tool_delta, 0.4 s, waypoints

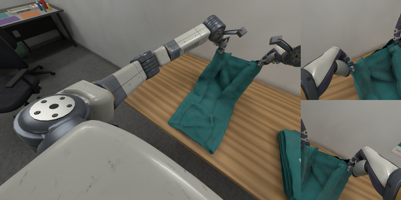R 546 352 480, -4 93 37, 59 -27 76, 0, tips 15 39 123, 17 52 124, 7 45 63, -10 43 56, -22 42 51. L 400 355 592, 36 93 4, -59 27 -76, 0, tips 15 -39 123, 16 -55 125, 7 -46 62, -10 -43 56, -22 -42 51. Base. Head 39 54. Camera 610, 0 81 58, 100 0 0

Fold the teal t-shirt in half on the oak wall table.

R507509481500500500500t505534482i507469481r500500500l500500500 L504490479500500500500t502484494i503516493m500500500r499499499l500500500 B500500500
